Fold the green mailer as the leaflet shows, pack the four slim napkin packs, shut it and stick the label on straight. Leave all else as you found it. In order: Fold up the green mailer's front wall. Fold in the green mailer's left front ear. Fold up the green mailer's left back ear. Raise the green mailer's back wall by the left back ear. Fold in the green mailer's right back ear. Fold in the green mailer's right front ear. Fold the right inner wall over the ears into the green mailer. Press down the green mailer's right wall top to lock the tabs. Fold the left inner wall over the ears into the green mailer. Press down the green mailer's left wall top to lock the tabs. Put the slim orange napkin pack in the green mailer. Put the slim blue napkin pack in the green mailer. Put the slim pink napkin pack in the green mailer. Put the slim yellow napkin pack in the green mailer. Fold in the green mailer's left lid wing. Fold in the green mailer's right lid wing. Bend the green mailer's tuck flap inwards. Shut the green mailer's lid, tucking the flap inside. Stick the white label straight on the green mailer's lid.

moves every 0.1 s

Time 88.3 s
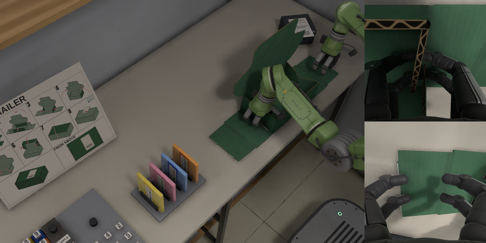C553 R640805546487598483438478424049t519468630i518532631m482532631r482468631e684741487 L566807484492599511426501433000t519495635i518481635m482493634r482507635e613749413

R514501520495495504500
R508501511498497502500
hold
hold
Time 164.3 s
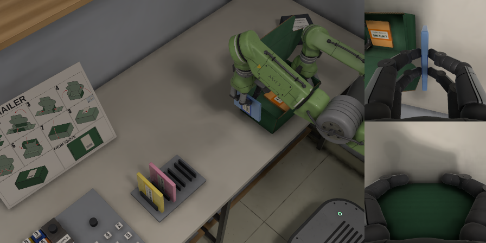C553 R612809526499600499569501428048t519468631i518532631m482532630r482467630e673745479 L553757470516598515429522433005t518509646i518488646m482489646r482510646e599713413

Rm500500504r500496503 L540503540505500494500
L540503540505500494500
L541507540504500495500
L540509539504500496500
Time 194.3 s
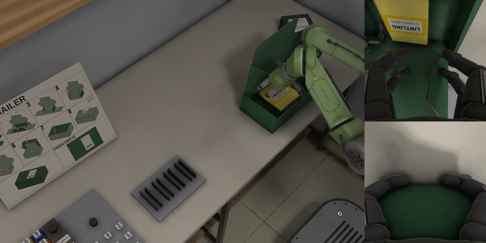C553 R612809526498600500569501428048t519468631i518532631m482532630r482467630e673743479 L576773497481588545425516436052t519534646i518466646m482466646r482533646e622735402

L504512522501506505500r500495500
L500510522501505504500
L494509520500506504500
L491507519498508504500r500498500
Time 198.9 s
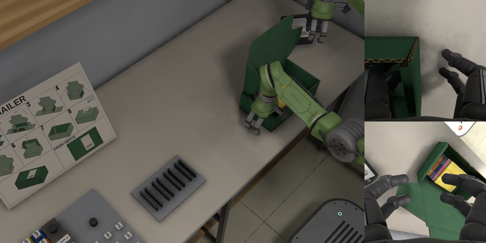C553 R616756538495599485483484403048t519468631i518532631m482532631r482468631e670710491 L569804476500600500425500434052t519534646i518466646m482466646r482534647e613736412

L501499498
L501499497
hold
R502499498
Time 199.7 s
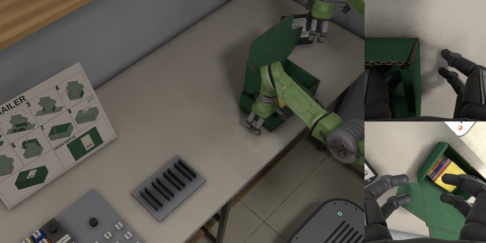C553 R616756538495599485483484403048t519468631i518532631m482532631r482468631e670710491 L570803476500600501425501433047t519532646i518468646m482468646r482532646e613737412

R495497506 L507499502504498501500m500505500r500495500
R494497507501500500500 L504499502504499501500t500496500i500504500m500505500r500496500
R494497508 L501499502505500501500t500496500i500504500m500505500r500496500
R493497508 L500499501505500501500t500496500i500504500m500505500r500495500
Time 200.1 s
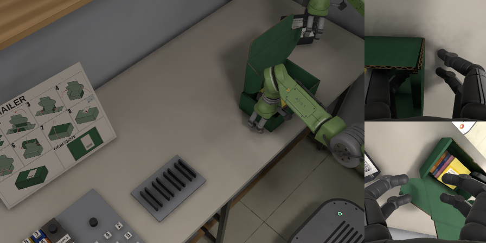C553 R613755542495599486483485403048t519468631i518532631m482532631r482468631e667709494 L571803477499600508426504433037t519527646i518473646m482474646r482527646e615738409

R492497509501500501500 L501500501505500501500t500496500i500504500m500505500
R491498510 L501499502505501501500t500496500i500504500m500505500r500496500
R493501510 L500499502504501501500t500496500i500504500m500505500r500496500
R494506508501499501500 L500499501504500501500t500496500i500504500m500505500r500496500
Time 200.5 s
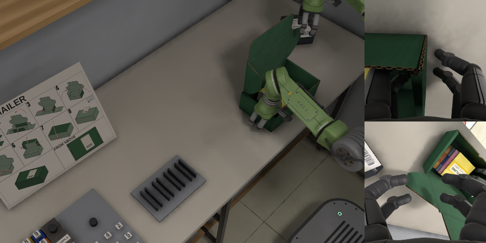C553 R609755546494599486483485403048t519468631i518532631m482532631r482468631e664707498 L571803479497599514425507434028t519522646i518478646m482480646r482522646e617739406

R496510505 L501500501505500501500t500496500i500504500m500505500r500496500
R499511503 L501499501505500501500t500496500i500504500m500505500r500496500
R501510501 L501500501503500501500t500496500i500504500m500505500r500496500
R501510499 L501501500t500496500i500504500m500505500r500496500
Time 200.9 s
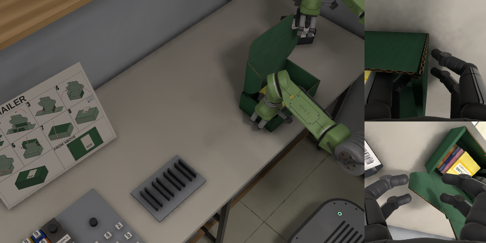C553 R608760548494599487484486402048t519468631i518532631m482532631r482468631e663710499 L572803479496598519425510434018t519517646i518482646m482486647r482517646e618740404

R501516497500504500500 L501504499501500500500t500496500i500504500m500505500r500496500
R500525496500510500500 L501508498t500496500i500504500m500505500r500496500
R500528494500516501500 L502510497t500496500i500504500m500505500r500496500
R499523493501522502500 L503513496t500499501m500499500r500496501
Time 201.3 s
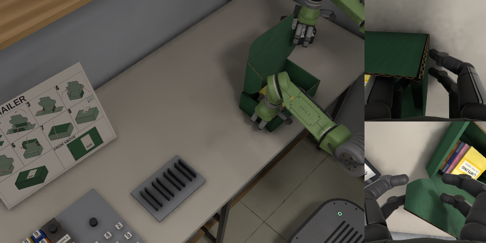C553 R608769546491599488468485406048t519468631i518532631m482532631r482468631e664716497 L572804480496598520425511434012t518512646i518485646m482489647r482513647e618740404

R498515490502530505500 L503515496t500502500m500499499r500495500
R499508487503538508500 Lr500501500
R500503484503542511500 Lt500502501
R498500482503542512500 Lt500503501
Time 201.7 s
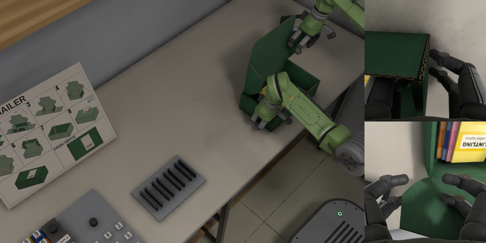C553 R608772541475597501425482436048t519468631i518532631m482532631r482468631e673724486 L572804480497598520426511434012t518513645i518485645m482488646r482514647e618740404

R496499481503535513500 Lt500496499i500508498m500509497r500488496
R495498480505524512500 Lt500483492i500526487m500527485r500470484
R495499478506510509500 Lt500472484i500540474m500540471r500457469
R495501476507497505500 Lt500472483i500538473m500542468r500456466
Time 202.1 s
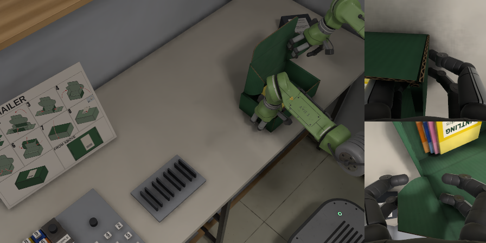C553 R606772533463591517414473457048t519468631i518532631m482532631r482466631e683731473 L571805479496598520426511434003t518510643i518491642m482491645r482510645e618740404

R494504475508488502500r500503499 Li500537474r500457467
R492505475509483500500 Li500537475m500541469
R489506478509483500500r500504499
R485507482508486500500
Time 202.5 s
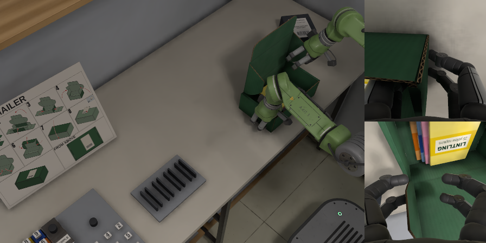C553 R602774523458589520426480436048t519468631i518532631m482532631r482467630e688735466 L571805479496598520426510434003t518510643i518491642m482491645r482510645e618741404

R482509486507490500500r500504500
R480510491506492500500
R479511496505493501500
R478510500505495501500r500503500
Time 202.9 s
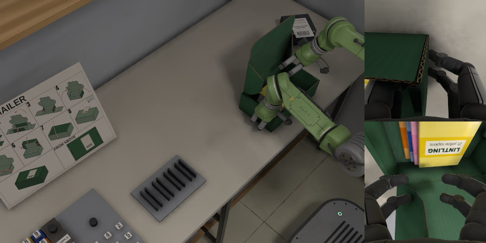C553 R594778520456587523433485427048t519468631i518532631m482532631r482468630e686737466 L571805479496598520426510434003t518509643i518491642m482491645r482510645e618741404

R480509504505495500500r500503500
R482508508504493499500
R485506511503492498500
R489504512503492497500
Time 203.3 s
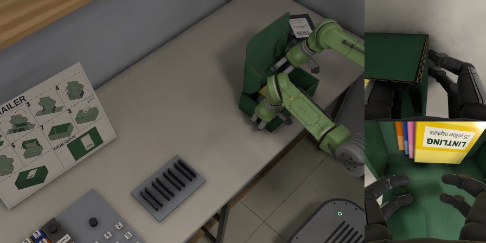C553 R587781524455586524440491420048t519468631i518532631m482532631r482471630e680737469 L571805479496598520426510434003t518509643i518491642m482492645r482510645e618741404

R493502510502494497500r500499501
hold
R503499497499501500500r500496502
R510497488497506502500r500495502
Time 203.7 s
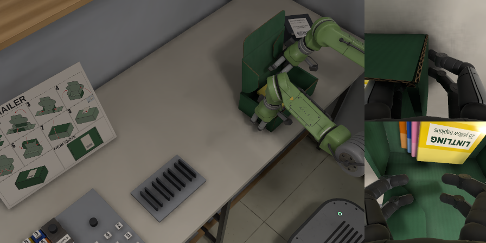C553 R587781524456587523442492419048t519468631i518532631m482532631r482471630e678737470 L571805479496598520426511434003t518509643i518490642m482492645r482510645e618741404

R517493484494509502500r500495502
R524487485492509500500r500496501
R530484489492507497500
R535483494492505495500
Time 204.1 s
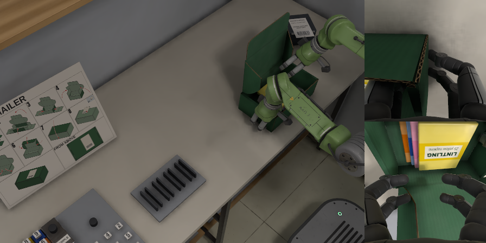C553 R597776518459589519433485427048t519468631i518532631m482532631r482466632e685736466 L571805479496598520426511434002t518509643i518490642m482492645r482510645e618741404

R535482498494499494500
R531479498498491493500r500501499
R526478497500487493500r500502499
R522480497501487494500
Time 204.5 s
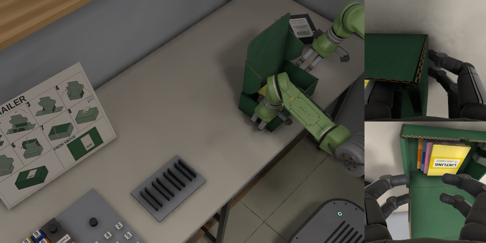C553 R610767517465593512441489420048t519468631i518532631m482532631r482467631e690732465 L571805479496598520426511434002t518509643i518490642m482492645r482510645e618741404

R515486499501491496500
R507494500
R502499500500499499500
hold
hold
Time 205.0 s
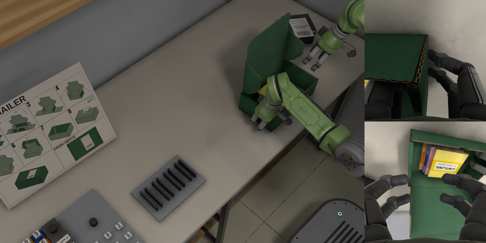C553 R613765517467594511445491417048t519468631i518532631m482532631r482468631e691730464 L571805479496598520426511434002t518509643i518490642m482492645r482510645e618741404

hold
hold
R499500501
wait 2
R499499500500498499500
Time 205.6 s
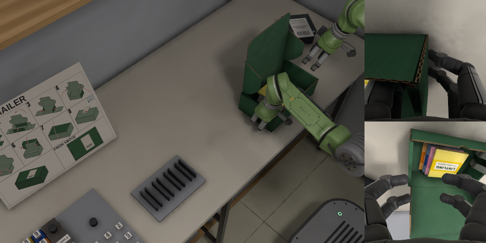C553 R613765517467594511446491417048t519468631i518532631m482532631r482468631e690730465 L571805479496598520426511434002t518509643i518490642m482492645r482510645e618741404

R495491501504490497500
R489481503509481496500
R486475504512475494500
R485473504514472493500
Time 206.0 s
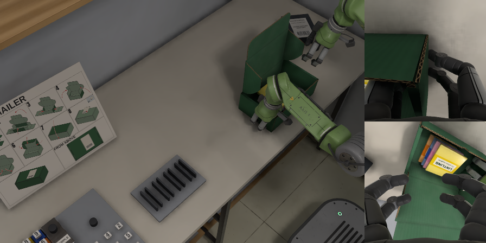C553 R608757518470594515471506404048t519468631i518532631m482532631r482468631e685728467 L571805479496598520426511434002t518509643i518490642m482492645r482510645e618741404

R485472504514471493500e479494509 Le502502497
R485472504514471493500
R485472504514472493500
R485472504514472493500
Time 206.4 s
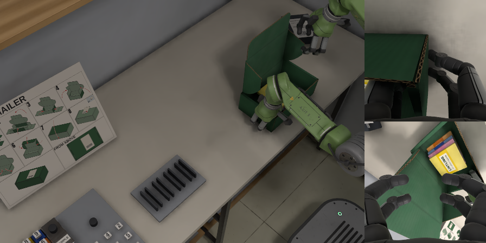C553 R602745520472593522514527405048t519468631i518532631m482532631r482468631e677725471 L571805479496598520426511434002t518509643i518490642m482492645r482510645e618740404

R485472504514471493500
R485472504514471493500
R481470505513472493500
R476469506512475494500
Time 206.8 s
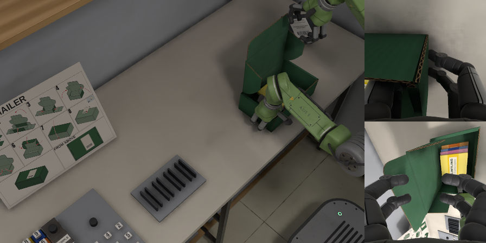C553 R595733523471592528554540426048t519468631i518532631m482532631r482468631e669720474 L571805479496598520426511434002t518509643i518490642m482492645r482510645e618740404

R471473506508483496500
R472478506505491498500
R482487503
R493495501
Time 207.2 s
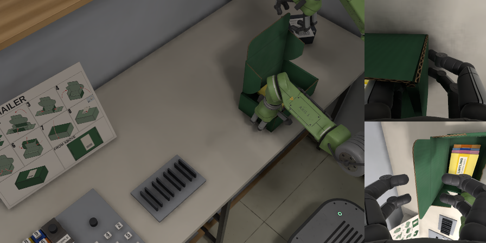C553 R585725525471591530564542435048t519468631i518532631m482532631r482468631e659714477 L571805479496598520426511434002t518509643i518490642m482492645r482510645e618740404

hold
hold
hold
hold
R495501502t500504500i500495500m500495500r500505500 L502505498499499500500t500486493i500521490m500523487r500475487
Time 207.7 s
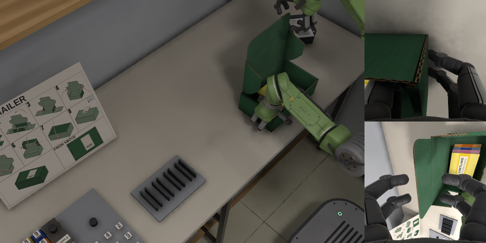C553 R585725525470591530563542435048t519468631i518532631m482532631r482468631e659714477 L571805479496598520426511434002t518509643i518490642m482492645r482510645e618740404

R489502504 L501499499499498500500t500501500i500501500m500501500r500499500
R484502506i500495500m500495500r500505500 L501496499499498500500i500499500m500499500r500501500
R483503505t500505500i500495500m500495500r500505500 L501494499498499499500t500501500i500499500r500501500
R485507504i500495500m500495500r500505500 L501495498497500499500t500501499i500499499m500499499r500501499
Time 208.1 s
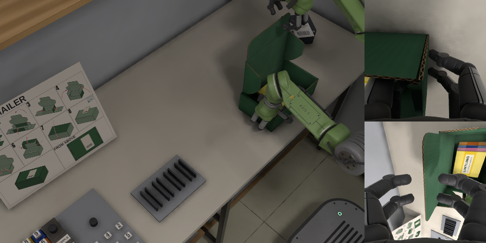C553 R579726527471591530563542435037t519473631i518527631m482526631r482474631e655712479 L571804479496598517428509431008t518512644i518488643m482489645r482512646e618740405

R487512503i500495500m500495500r500505500 L501497498497500499500t500502499i500498499m500499499r500502499
R492515502t500502500i500495500m500495500r500505500 L501499497496500499500t500511501i500489501m500487500r500512500
R497516500t500502500i500495500m500495500r500505500 L501499497496500499500t500517503i500482503m500480501r500518501
R501516499t500503500i500495500m500495500r500505500 L501500498496500499500t500518503i500481503m500481501r500518501
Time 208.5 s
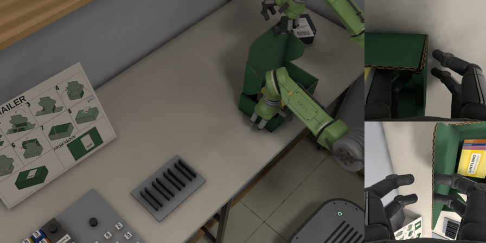C553 R575732528471591530563542435027t519477631i518520631m482520631r482480631e653714480 L571803478498599512428507431027t518522645i518479644m482478645r482522646e617738407

R502515499t500504500i500495500m500495500r500505500 L501500498496500499500i500488502m500488501
R502512499t500504500i500495500m500495500r500505500 L501500497496499499500i500494501
R502510499t500504500i500495500m500495500r500505500 L501500497496499500500
R501505499t500504500i500495500m500495500r500505500 L501500498496500500500
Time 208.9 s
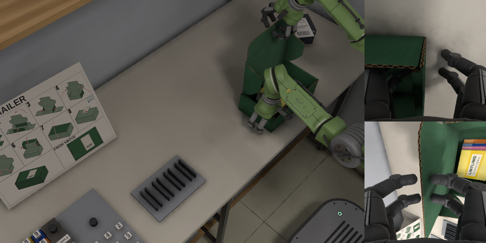C553 R575738528471591530563542435017t519482631i518515631m482515631r482485631e654718479 L572803477499600507429504430050t518533646i518467646m482467646r482533646e615737409

Rt500504500i500495500m500495500r500505500 L501500498496500499500i500499500m500499500
Rt500504500i500495500m500501500r500505500 L501501497496500499500
Rt500504500i500495500r500505500 L500502497496500499500
Rt500505500i500500499r500501500 L501505498
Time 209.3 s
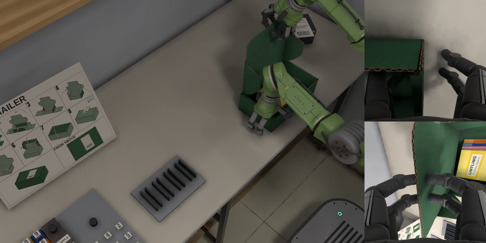C553 R575738528470591530563542435008t519487631i518510631m482513631r482490631e654718479 L572804476500600501429501430051t518533646i518466646m482466646r482533646e614736411

R502500499t500505500i500500499m500501500r500500499 L502507498
R505500496502500502500t500505500 L503509498
R508501493505500505500t500500499i500498499m500499499r500502499 L503512497i500499501m500499501
R510503490508500508500t500506494i500486492m500487493r500513492 L503512496
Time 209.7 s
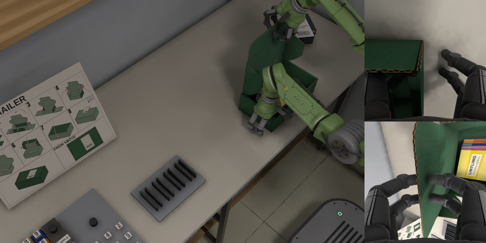C553 R577738526467588533562547437004t519491631i518511631m482514631r482490631e657721477 L572805476501600502429502430049t518533646i518468645m482468645r482533646e614737411

R511505489510500510500t500513489i500476484m500477485r500523484 Li500497502m500497502
R511507489512500512500t500519485i500471476m500474479r500528476
R511510489513500513500t500518487i500472478m500475481r500527478 Lm500496502
R510513489514500514500 Li500496503
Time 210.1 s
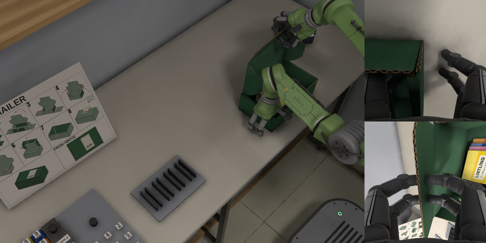C553 R581740522454576547553565446000t519493628i518509629m482509628r482494628e669734469 L572805476501600502429503430049t518533646i518468645m482468645r482533646e614737411

R509515490514500514500r500525480 Li500495503m500495502
R507517492514500514500t499515490
R506520494514501514500m500476480 Li500494503m500495502
R504523496514501514500 Lm500494502
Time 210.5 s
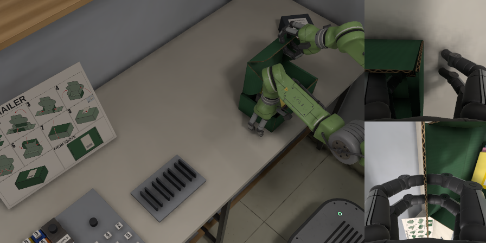C553 R585744519441554560538584461000t518494628i518508630m482509629r482494628e686745461 L572805476501600502429503430050t518533646i518468646m482468646r482533646e614737411

R503524497514500514500 Li500494503
R501524499513500512500 Li500494503m500494502
R499523500510500509500 Li500493503
R498518500506499505500t501514490i500473476m500475479r500525482 Li500493503m500493502
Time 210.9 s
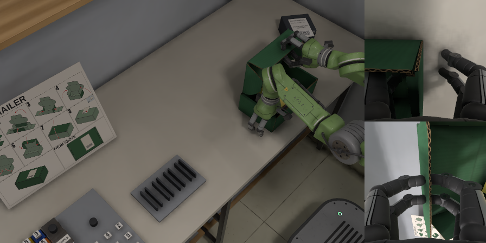C553 R585749518434531568521595477000t518494628i518508630m482509629r482494628e698751457 L572805476501600503429503430050t518533646i518467646m482467647r482533646e614737411

hold
Li500492503
R498509501 Lm500492502
R499510501t500511493i500478483m500480485r500520488
